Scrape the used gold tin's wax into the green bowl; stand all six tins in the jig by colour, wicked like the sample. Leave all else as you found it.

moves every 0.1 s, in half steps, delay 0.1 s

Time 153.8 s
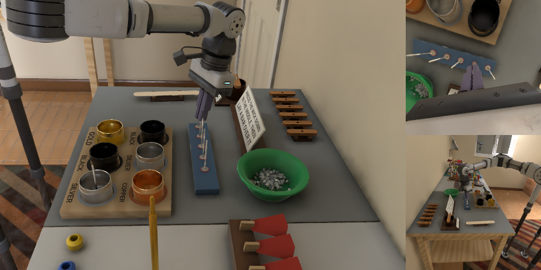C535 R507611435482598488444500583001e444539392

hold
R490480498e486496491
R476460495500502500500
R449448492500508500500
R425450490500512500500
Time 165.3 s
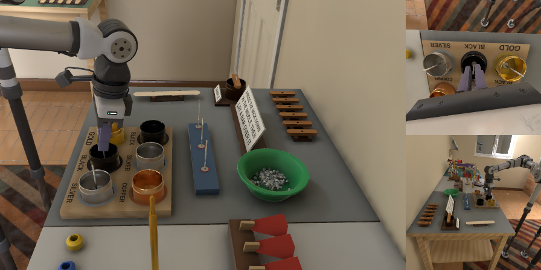C535 R456614405481598493468500595017e386537376

hold
hold
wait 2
R500490500
R500476500
R500462500
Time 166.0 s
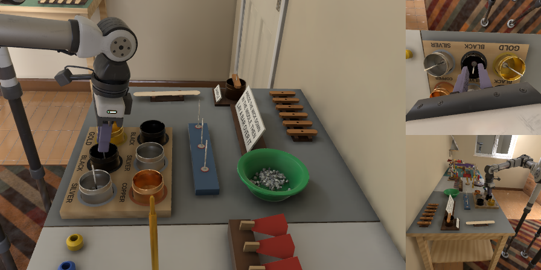C535 R456612405481598493468500595022e386536376

R507454499
R540458499500500497500
R578466496502500493500
R603482497505500490500
R612492497506500489500e576520500
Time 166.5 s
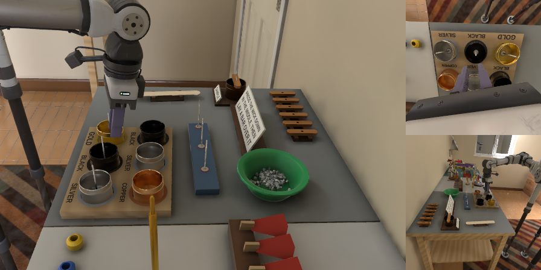C535 R466602405484598494468500595022e390532376

R612498497505500487500e581524504
R612498497502500487500
R612498497502500487500
R611498496503500489500
R599498495503500489500
